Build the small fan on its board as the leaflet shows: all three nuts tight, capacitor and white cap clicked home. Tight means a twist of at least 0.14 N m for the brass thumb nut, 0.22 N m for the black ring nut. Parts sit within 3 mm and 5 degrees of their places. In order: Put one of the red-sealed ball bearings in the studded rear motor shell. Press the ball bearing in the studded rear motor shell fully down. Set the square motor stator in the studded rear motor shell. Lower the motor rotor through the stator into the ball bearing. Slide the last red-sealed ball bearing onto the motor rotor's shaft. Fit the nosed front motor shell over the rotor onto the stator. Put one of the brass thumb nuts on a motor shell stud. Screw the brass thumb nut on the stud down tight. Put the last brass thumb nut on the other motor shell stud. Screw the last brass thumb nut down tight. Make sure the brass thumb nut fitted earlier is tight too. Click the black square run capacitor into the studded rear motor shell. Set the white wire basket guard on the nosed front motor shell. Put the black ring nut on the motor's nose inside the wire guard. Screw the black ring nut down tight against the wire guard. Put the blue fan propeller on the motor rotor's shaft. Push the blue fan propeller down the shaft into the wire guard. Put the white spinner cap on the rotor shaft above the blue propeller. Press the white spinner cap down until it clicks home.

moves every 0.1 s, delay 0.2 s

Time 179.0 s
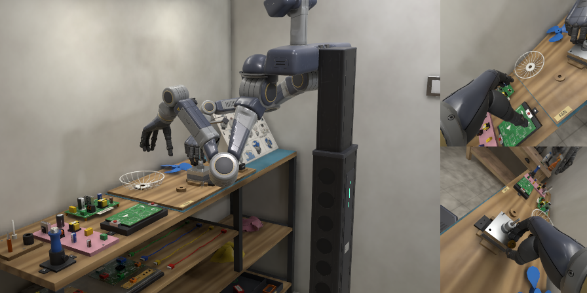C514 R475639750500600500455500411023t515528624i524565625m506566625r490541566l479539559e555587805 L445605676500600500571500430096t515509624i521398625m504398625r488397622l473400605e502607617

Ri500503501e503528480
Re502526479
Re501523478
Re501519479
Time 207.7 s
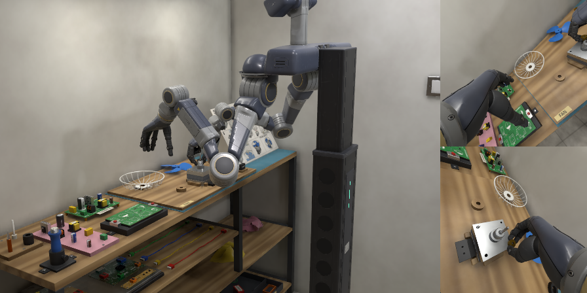C514 R475638750500600500400500505011t515535623i523560624m506561625r490541559l478540554e566611787 L445605675500600500571500430096t515509624i521398625m504398625r488397622l473400605e502607617

R500499501500555500500
R501498501501554500500t503516495i499493498m500492497e460493473
R501498501501535500500t500507498i500497499m500497499r500500501
R502499501501509500500t499500500i500501500m500501500l500499501
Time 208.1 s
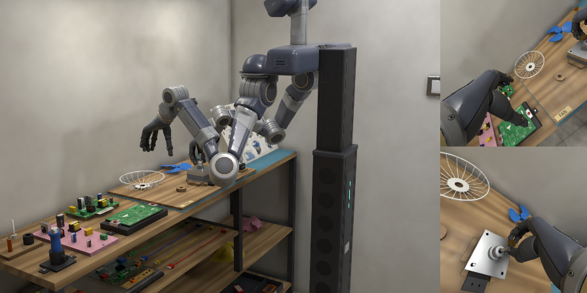C514 R475638750500600500429500570011t515535623i523560624m506561624r490542557l478541552e556613778 L445605675500600500571500430096t515509624i521398625m504398625r488397622l473400605e502607617

R502499502500481500500t500498500i500502500m500502500
R502499502500458500500i499502500m500502500e530505523
R502499501500448500500
R502500499500445500500e532499528
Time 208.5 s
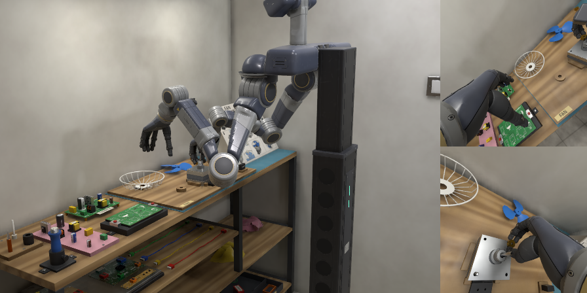C514 R475638750500600500428500570016t515531624i524562625m506562625r490542558l478540553e552612775 L445605675500600500571500430096t515509624i521398625m504398625r488397622l473400605e502607617

R501500499500445500500
R501499499499445500500
R501499499499446500500
R501499500499449500500
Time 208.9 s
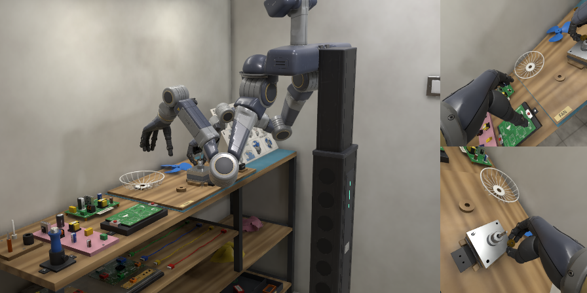C514 R475638751501600501401501485017t515532624i523563625m506563625r490542558l478540553e566609791 L445605676500600500571500430096t515509624i521398625m504398625r488397622l473400605e502607617

R501499500499449500500i500499500
R501499500499448500500
R501498500499461501500t500502501i501498501m501497501r500499508l501499507
R500498499t500503499i501500500m501498499e490491502
